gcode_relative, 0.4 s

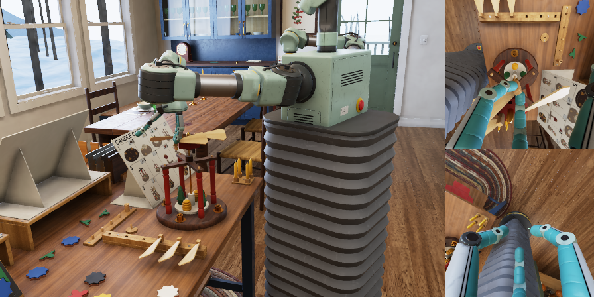R 389 -350 356, 0 0 -100, -90 -43 0, 44, tips 0 -30 146, 26 15 147, -26 15 147. L 379 353 310, 0 4 -100, 60 80 3, 79, tips 0 116 124, 11 -7 149, -12 -6 148. Base. Camera -618 1187 672, 65 -70 -30, -74 -67 -3

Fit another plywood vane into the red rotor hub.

T1 G91 G1 X0.0 Y-0.4 Z-0.1 A0.0 B0.0 C0.0 S44.0
T2 G91 G1 X9.7 Y-42.1 Z41.9 A-0.2 B0.6 C32.5 S63.9
